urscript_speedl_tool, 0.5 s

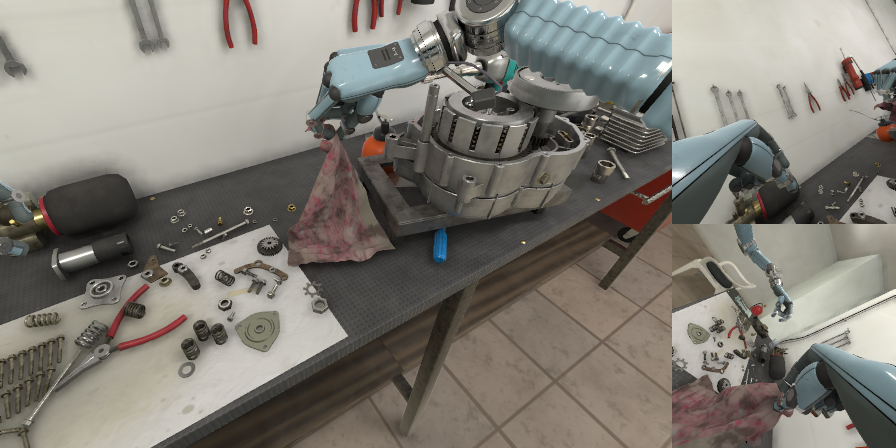R -7 241 484, -20 91 36, -96 -11 -26, 0, tips 16 75 126, 19 89 126, 7 69 67, -9 64 58, -22 62 51. L -361 260 285, 28 83 48, 11 47 -88, 3, tips 17 -69 129, 16 -108 127, 7 -69 82, -10 -63 72, -20 -60 62. Head -19 41. Camera 1356, 0 66 75, 100 0 0

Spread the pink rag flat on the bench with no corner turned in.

speedl(in_tool([0.016, 0.016, -0.005, -0.13, 0.08, -0.60]), a=5) # right
rq_move(255) # right
set_thumb([0.000, 0.000, 0.000]) # right
set_index([0.000, 0.000, 0.000]) # right
set_middle([0.000, 0.000, 0.000]) # right
set_ring([0.000, 0.000, 0.000]) # right
set_little([0.000, 0.000, 0.000]) # right
speedl(in_tool([0.000, 0.000, 0.000, 0.00, 0.00, 0.00]), a=5) # left
rq_move(249) # left
set_thumb([0.000, 0.000, 0.000]) # left
set_index([0.000, 0.000, 0.000]) # left
set_middle([0.000, 0.000, 0.000]) # left
set_ring([0.000, 0.000, 0.000]) # left
set_little([0.000, 0.000, 0.000]) # left
set_head([0.00, 0.00])
